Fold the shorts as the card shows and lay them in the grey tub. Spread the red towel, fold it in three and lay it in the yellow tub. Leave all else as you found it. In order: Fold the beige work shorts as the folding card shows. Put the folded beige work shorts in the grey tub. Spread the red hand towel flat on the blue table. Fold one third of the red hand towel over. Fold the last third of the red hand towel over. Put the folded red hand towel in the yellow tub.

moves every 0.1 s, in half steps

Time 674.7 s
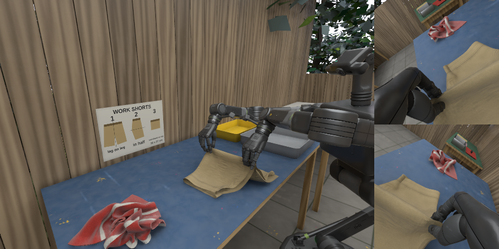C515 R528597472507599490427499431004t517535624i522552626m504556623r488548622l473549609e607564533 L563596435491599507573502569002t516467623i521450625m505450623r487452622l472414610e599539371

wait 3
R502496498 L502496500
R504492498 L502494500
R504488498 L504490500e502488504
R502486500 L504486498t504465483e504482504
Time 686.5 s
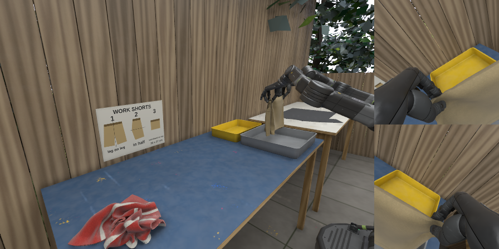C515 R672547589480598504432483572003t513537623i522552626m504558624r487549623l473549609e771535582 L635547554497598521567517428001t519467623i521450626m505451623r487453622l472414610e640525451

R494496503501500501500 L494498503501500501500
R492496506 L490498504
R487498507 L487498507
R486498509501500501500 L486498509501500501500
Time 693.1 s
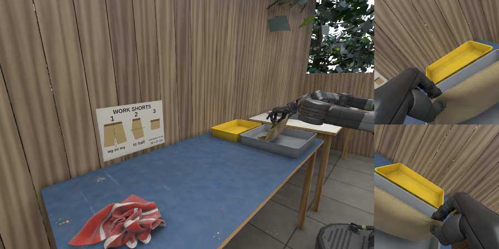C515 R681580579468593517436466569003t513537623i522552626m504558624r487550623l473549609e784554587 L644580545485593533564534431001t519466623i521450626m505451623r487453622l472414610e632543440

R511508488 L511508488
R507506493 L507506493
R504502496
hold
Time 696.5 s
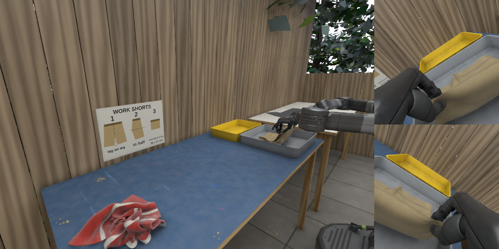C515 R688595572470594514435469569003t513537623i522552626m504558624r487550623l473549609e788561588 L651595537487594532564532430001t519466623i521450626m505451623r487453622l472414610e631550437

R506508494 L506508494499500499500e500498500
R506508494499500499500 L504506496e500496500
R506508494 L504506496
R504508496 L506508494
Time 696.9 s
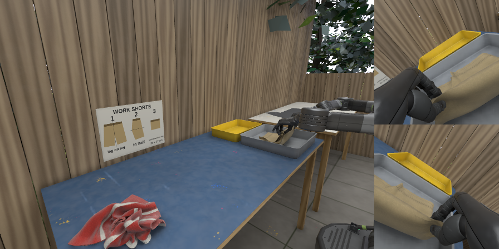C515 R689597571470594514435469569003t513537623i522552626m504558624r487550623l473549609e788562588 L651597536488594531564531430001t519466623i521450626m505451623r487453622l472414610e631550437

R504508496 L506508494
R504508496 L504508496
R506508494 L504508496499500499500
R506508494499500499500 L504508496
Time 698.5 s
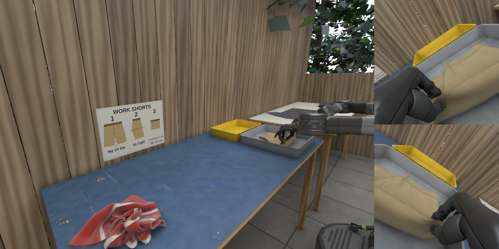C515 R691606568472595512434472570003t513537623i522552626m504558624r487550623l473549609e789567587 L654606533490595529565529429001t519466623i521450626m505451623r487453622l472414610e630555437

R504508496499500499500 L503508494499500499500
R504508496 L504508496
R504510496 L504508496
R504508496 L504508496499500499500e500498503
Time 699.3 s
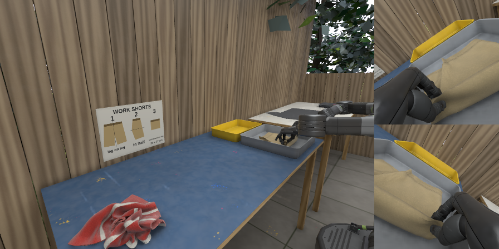C515 R693611567474596510434474570003t513537623i522552626m504558624r487550623l473549609e789568587 L655611532491596528565527429001t519466623i521450626m505451623r487453622l472414610e630557437

R504510496499500499500 L503510494
R504510496 L504510496
R503510497 L504510496499500499500
R503510497499500499500 L503510497
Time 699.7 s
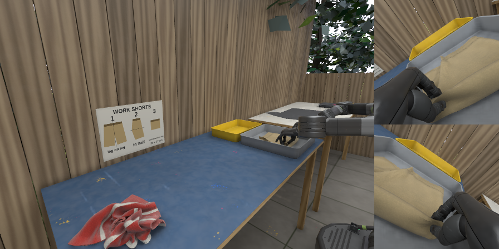C515 R693613566474596510434475570003t513537623i522552626m504558624r487550623l473549609e789570587 L656613531492596527566525429001t519466623i521450626m505451623r487453622l472414610e630558437

R503508497 L503508497
R503506497 L503506497
R503504497
hold
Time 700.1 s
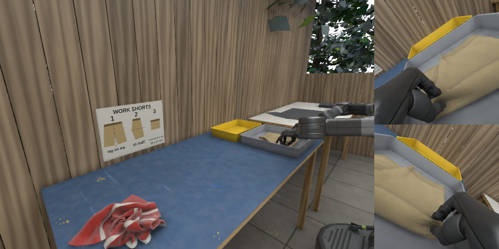C515 R693614565475596509433476571003t513537623i522552626m504558624r487550623l473549609e789570587 L656614531492596527566525429001t519466623i521450626m505451623r487453622l472414610e630559437

hold
Rt507535482 L500502497499500499500t501466483
R503500500497500497500t505527488i498482492m500496498r500502500l498504501 L501502496497498497500t500474489i498516493m500501499r500495501l500503500
R504500498494502494500t503506497i499502499m500505500r500511500l498513502 L503500497494498494500t498493497i499497499m499490501r500489501l500508500
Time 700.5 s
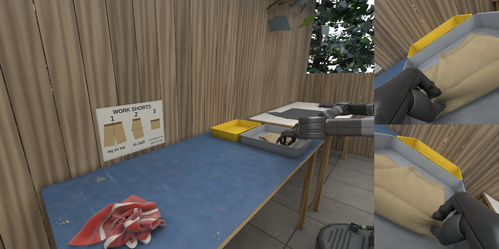C515 R694615565475597508433477571004t513537623i521553626m504558624r487550623l473550609e789570587 L656615530493596526566524429002t519466623i521450626m505450624r487452622l472415610e630559437

R504500498494502494500t502489501i500515499m500511501r500518499l499520501 L504498496493498493500t497508501i500483500m499481502r500481501l500510500
R504500498494500494500t503485502i502517500m500511501r501515499 L504498496493500493500t497512501i500481499m499483501r500482499l499506500
R506500497494500494500t502483502i501517498m500510501r501508499l501508499 L504498496494500494500t497514502i500482499m500487501r500487499l500505499
R506498494494500494500i500509499m500507500r500506499l501506499 L504496496494500494500t498507500i500492499m500495500
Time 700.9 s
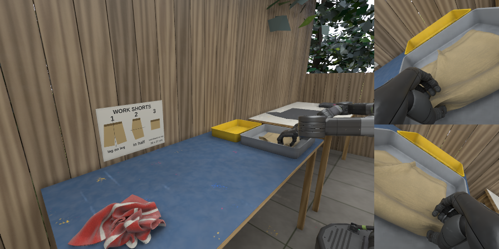C515 R695615565480598503433484572034t515522625i521571625m504571625r488568622l472569610e789570587 L657615529498598520568516428033t515477624i521429625m504430625r487431622l472426609e630558437

R504496493494500494500t500498500i500502499m500501500e496486502 L504496496494500494500t499502500i500499500r500497500
R503496494494500494500t500502500i500498501r500503500 L504498496494500494500t500499500
R504498496493500493500t500505500i500501501m500501500r500499500l501500500 L506498494494500494500t500498500i500498500r500501500l500501500
R504498496493500493500t500511499i500498500m500499500r500497500l500497500 L506498494494500494500t501493499i501500500m500501500r500504500l500504500
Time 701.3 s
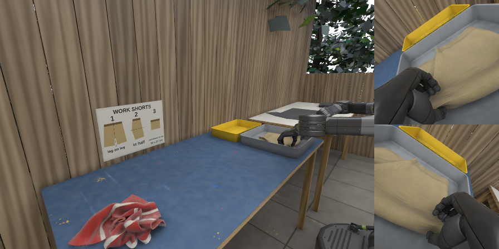C515 R696615563485599498432491573033t515524625i521572626m504572625r487570621l473573609e788567587 L658615528503599515568509428033t515477624i521428625m504429625r487430622l472427609e630557438

R504498496494500494500t501516497i500495499m500497499l500496500 L504498496494500494500t501489498i500503499m500503499e502488504
R506498494494500494500t500511497i500495499r500497500 L504498496494500494500t501487497i500505499m500504499
R507496493496500496500t500504499m500497500r500497500l500497500 L506498494496500496500t500492498l500502500
R507496493497500497500t500498500i499500500 L508498491496500496500t500498500i500501500r500502500l500502500
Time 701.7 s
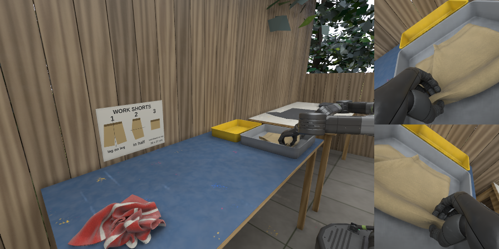C515 R697615562488599495432496573018t516535622i521568625m504569625r487566621l472568609e788567587 L659615527506599512569504427018t516465622i521432624m504432624r487433622l472431609e630555438

R508498491497500497500t500496501i500501500 L510496490496500496500t500503501m500501500
R510498490496500496500r500499500l500499500 L508496491497500497500t500504502i500499501r500502500l500502500
R510496490t500497501 L508496491497500497500t500504502i500499501
R508494491i500501500 L508494491r500501500
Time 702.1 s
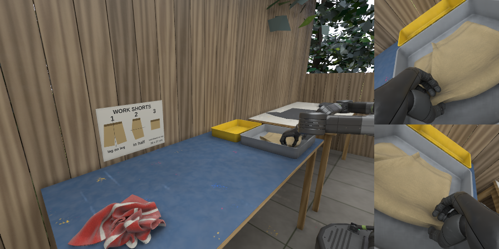C515 R698615560490599492432499573022t516531623i521569625m504569625r487565621l472567609e788566587 L661615526509599509569501427023t515470624i521431625m504433625r487435622l472433609e630554438

R510494493499500499500t499498501 L508494491499500499500r500502500l500502500
R510494493 L508494491m500501501
R507492493499500499500t500499500 L508492491
R505490491t500494500m500502500r500506500l500506500 L507490493r500501500
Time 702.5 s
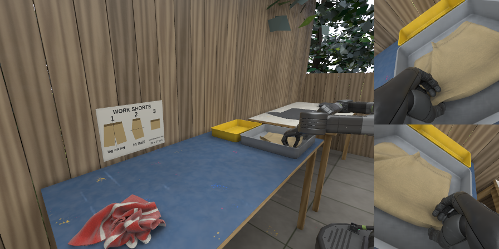C515 R700614559491599491432500573024t515530624i521569625m504569625r487565621l472567609e789566587 L662614524509599508569500427023t515470624i521431625m504433626r487437622l472435609e630554437

R505490491 L506488494i500501500m500501500r500501500l501501500
R506490494t500495500 L506488494
R506488497 L507488496m500501500r500501500
R504486496 L506488497l500501500
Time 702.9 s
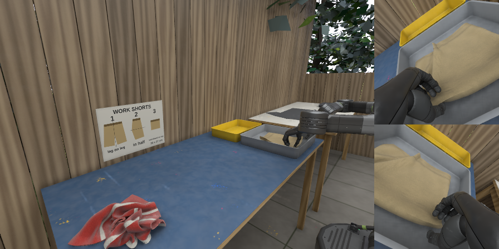C515 R701612558491599491432500573031t515524624i521569625m504571625r487571621l472573609e789565587 L663611523509599509569500427022t515470624i521432625m504434625r487438622l473436609e630553436

R504486496 L504488496t500504500i500501500m500499500r500494500l500494500
R504486496i500501501 L504488496t500507500i500498500m500495500r500491500l500491500
R503486497 L503486497
R501488499 L501486499m500497500
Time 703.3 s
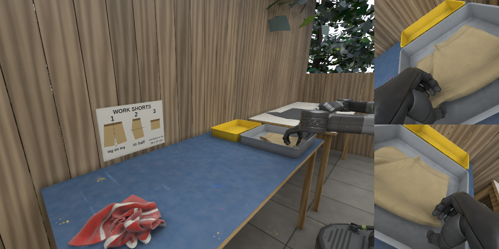C515 R701609558491599491432500573032t515524624i521571626m504571625r487571621l472573609e789564587 L664609523509599508569500427031t515476624i521430625m504430626r487430622l473428609e630552436

R501488499 L501486499t500501500
R501486499 L501486499
R501486499 L501486499
R501486499 L501486499
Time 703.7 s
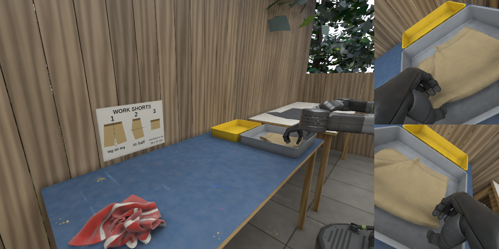C515 R701607557491599491432500573032t515524624i521571626m504571625r487571621l472573609e789563588 L664607522509599508569500427032t515477624i521430625m504430626r487429622l473427609e631551436

R501486499 L501486499
R501486499 L500486500
R501486499 L500486500e503488503
R500486500 L501486499e503488503
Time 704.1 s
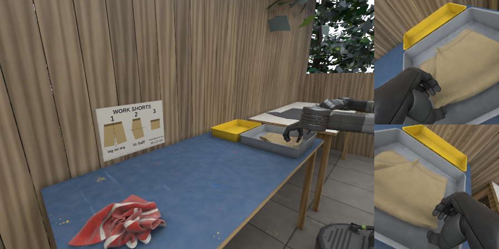C515 R701604557491599491432500573032t515524624i521571626m504571625r487571621l472573609e789561588 L664604523509599508569500427032t515477624i521430625m504430626r487429622l473427609e631549436

R500486500 L501488499e500490497
R501486499 L501488499
R501486499 L501486499
R501488499 L501486499
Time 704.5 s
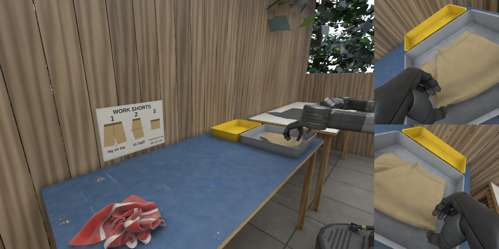C515 R701602558491599491432500573032t515524624i521571626m504571625r487571621l472573609e789560588 L664602523509599508569500427032t515477624i521430625m504430626r487429622l473427609e631547435

R501488499 L501486499
R501486499 L501486499
R501488499e500488500 L501488499
hold
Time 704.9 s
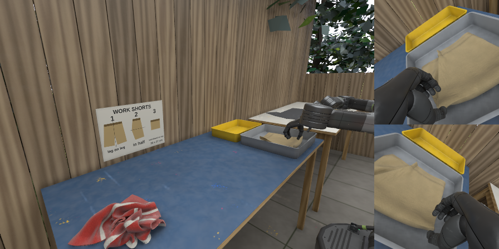C515 R701599557491599491432500573032t515524624i521571626m504571625r487571621l472573609e788559588 L664599523509599509569500427032t515477624i521430625m504430626r487429622l473427609e631546435

hold
hold
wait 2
R500498500 L500498500
L500500500
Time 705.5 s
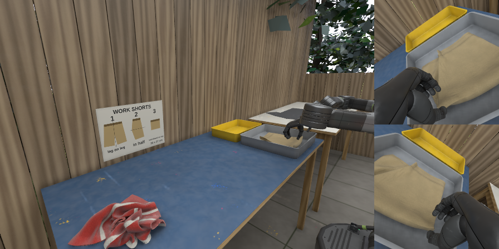C515 R701599558491599491432500573032t515524624i521571626m504571625r487571621l472573609e789558588 L664599523509599508569500427032t515477624i521430625m504430626r487429622l473427609e631546435

hold
hold
hold
R502492504 L497490500
R502484510501498499500 L492480503499500501500
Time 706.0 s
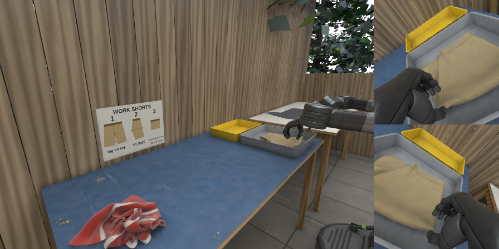C515 R701599558491599491432500573032t515524624i521571626m504571625r487571621l472573609e789558588 L663599523509599508569500427032t515477624i521430625m504430626r487429622l473427609e631546435

R501472520 L483470503
R502464527501500499500 L477462503497500503500
R502456535504500498500 L469454504497500503500
R504452540 L465450502497500503500
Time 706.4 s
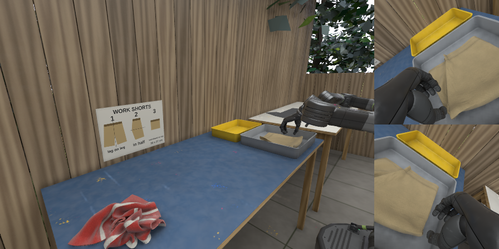C515 R701591565493600493431500573032t515524624i521571626m504571625r487571621l472573609e791555588 L657590524507600506569499427032t515477624i521430625m504430626r487429622l473427609e631543434

R507452542503500497500 L462452500497500503500
R508454544503498497500 L462454497497500503500
R511458544503498497500 L460456495497500503500e502482483
R514458544503500497500 L460458493497500503500e502484483
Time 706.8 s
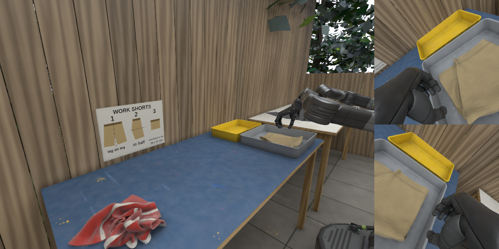C515 R703582575495600495431501572032t515524624i521571626m504571625r487571621l472573609e795551588 L648581523505600504569499427032t515477624i521430625m504430626r487429622l473427609e632539430

R515460545506500497500 L457460490499500504500e505488483
R517462546 L456462486499500504500
R520464546503500497500 L453464483497500503500
R521464548503500497500 L451466481497500503500
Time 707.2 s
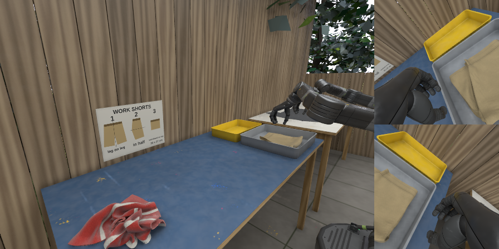C515 R707574585497600497431500572032t515524624i521571626m504571625r487571621l472573609e799548587 L638574521503600502569499427032t515477624i521430625m504430626r487429622l473427609e633537426

R522466549503500497500e520486497 L451468479497500503500
R527470550503500497500e523488497 L448470476497500503500
R527474545504500498500e523492497 L454474476497500503500
R522478538504500498500 L460480476499500504500
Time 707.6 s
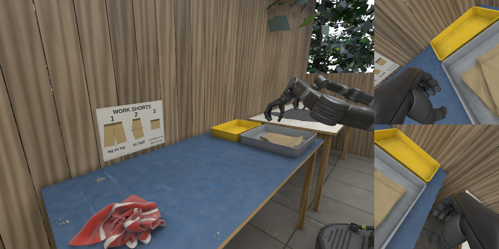C515 R712568596499600499431500572032t515524624i521571626m504571625r487571621l472573609e804546586 L627568516501600500569499427032t515477624i521430625m504430626r487429622l473427609e633537421

R518482528 L471484481
R513490518501500499500 L481490488499500501500
R507494510 L490494493
R503496503
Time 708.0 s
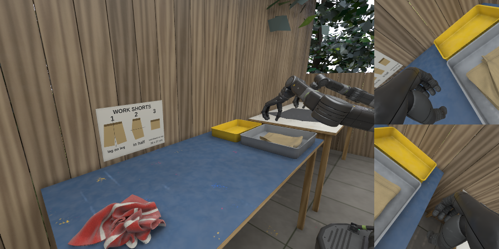C515 R714567599500600500431500572032t515524624i521571626m504571625r487571621l472573609e806546586 L623566514500600500569500427032t515477624i521430625m504430626r487429622l473427609e633537419

hold
hold
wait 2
B500502500
B501507500
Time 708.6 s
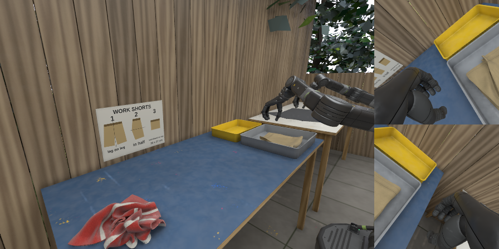C515 R714567599500600500431500572032t515524624i521571626m504571625r487571621l472573609e806546586 L623566513500600500569500427032t515477624i521430625m504430626r487429622l473427609e633537419

B501512500
B501517500
B501521500
B502526500
